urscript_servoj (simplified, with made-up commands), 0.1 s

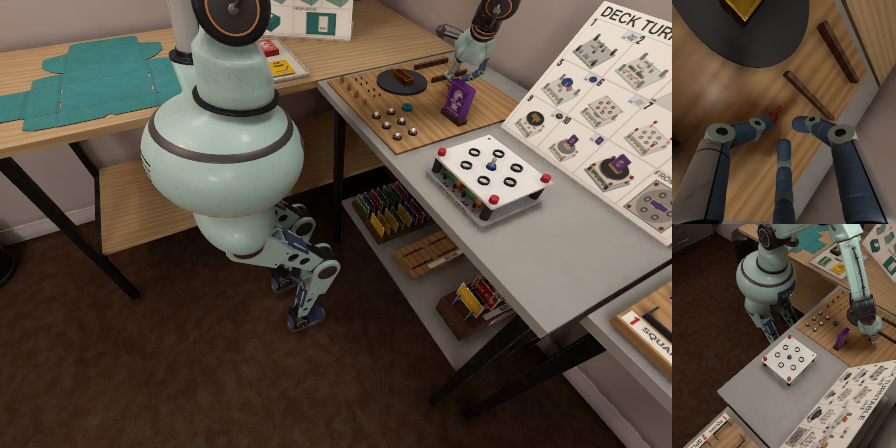R joints 11 38 97 50 38 -62, 553 5 860, 23 42 -88, 95 12 30, 25, tips 0 -22 147, 17 10 147, -17 10 147. Torso joints 263. Base. Camera -160 -632 1278, 30 56 -77, 89 -45 2
servoj([0.1883, 0.6668, 1.6924, 0.8760, 0.6662, -1.0857])
rq_move(209)
set_thumb([0.000, -0.022, 0.147])
set_index([0.017, 0.010, 0.147])
set_middle([-0.017, 0.010, 0.147])
set_torso([0.263])
set_base([0.000, 0.000, 0.0000])

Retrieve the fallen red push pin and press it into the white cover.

servoj([0.2158, 0.7022, 1.6511, 0.8984, 0.7532, -1.1733])
rq_move(212)
set_thumb([0.000, -0.020, 0.146])
set_index([0.017, 0.010, 0.146])
set_middle([-0.017, 0.010, 0.146])
